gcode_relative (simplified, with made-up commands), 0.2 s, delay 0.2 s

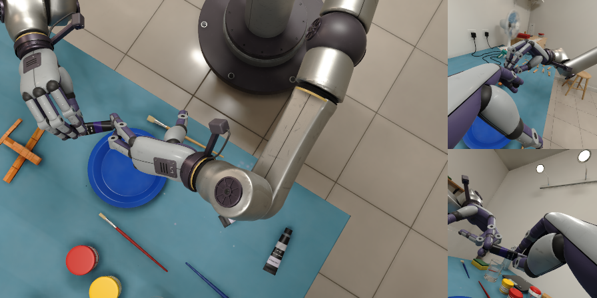R 744 38 937, 36 79 -50, 35 38 86, 2, tips 17 39 137, 23 58 138, 5 57 138, -12 56 133. L 651 128 918, -43 -57 -70, -72 69 -11, 102, tips 17 6 137, 29 -117 136, 5 -108 138, -11 -31 88. Camera 716 344 1683, -13 -10 -99, -61 79 0

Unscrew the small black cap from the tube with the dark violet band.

T1 G91 G1 X0.0 Y0.0 Z0.0 A0.0 B0.0 C0.0 S0.0
T2 G91 G1 X0.0 Y0.0 Z0.0 A0.0 B0.0 C0.0 S99.2
T2 M100 (index) -0.4 1.1 0.3
T2 M100 (middle) 0.0 -4.8 -1.7
